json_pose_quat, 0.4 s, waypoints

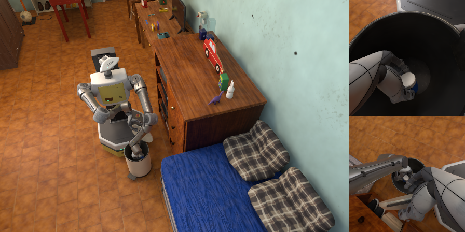R 354 161 590, 34 71 -61, 25 -70 -67, 59, tips 12 13 134, 25 88 136, 6 89 135, -11 89 131. L 466 122 269, -3 52 -85, 40 79 46, 38, tips 14 -21 134, 26 -76 135, 7 -76 135, -11 -70 131. Camera 1747 93 2315, -63 19 -76, 29 96 0
{"right": {"position": [0.354, 0.161, 0.590], "rotation": [0.387, -0.896, -0.050, -0.213], "gripper": 0.059, "thumb": [0.012, 0.013, 0.134], "index": [0.025, 0.088, 0.136], "middle": [0.006, 0.089, 0.135], "ring": [-0.011, 0.089, 0.131]}, "left": {"position": [0.466, 0.122, 0.269], "rotation": [0.071, -0.193, -0.943, -0.261], "gripper": 0.038, "thumb": [0.014, -0.021, 0.134], "index": [0.026, -0.076, 0.135], "middle": [0.007, -0.076, 0.135], "ring": [-0.011, -0.070, 0.131]}}

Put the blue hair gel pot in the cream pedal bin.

{"right": {"position": [0.354, 0.162, 0.591], "thumb": [0.013, 0.013, 0.134]}, "left": {"position": [0.456, 0.125, 0.223], "rotation": [0.078, -0.206, -0.937, -0.272], "gripper": 0.024, "thumb": [0.013, -0.035, 0.131], "index": [0.024, -0.068, 0.133], "middle": [0.006, -0.071, 0.134], "ring": [-0.011, -0.071, 0.131]}}
